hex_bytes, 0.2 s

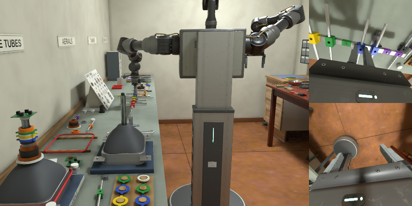R 700 204 1945, 1 100 0, 100 -1 5, 110. L -159 421 2145, 0 100 0, -2 0 100, 17. Base. Camera 516, 0 23 97, 100 2 0

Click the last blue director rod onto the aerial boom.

8008008008008008000008057FD84F800800800FFF800800800
